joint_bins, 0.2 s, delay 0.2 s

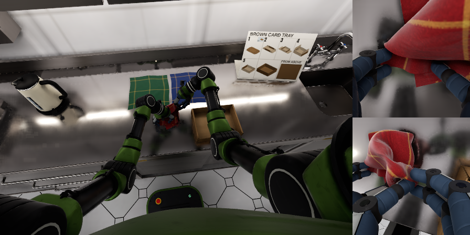R joints 1 23 73 56 -103 89, 589 -104 103, -4 26 -96, 17 -95 -26, 0, tips 0 -3 144, 12 7 145, -12 4 147. L joints -18 16 74 38 -79 104, 543 0 18, 1 0 -100, 0 -100 0, 50, tips 0 34 146, 12 -32 147, -12 -33 147. Torso joints 785. Base. Camera 99 -10 873, 48 -7 -88, -15 -99 0

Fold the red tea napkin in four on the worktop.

128 128 128 128 128 128 0 128 128 128 128 128 128 128 128 128 128 128 128 128 128 128 72 128 126 128 128 130 128 128 130 128 128 128 128 128
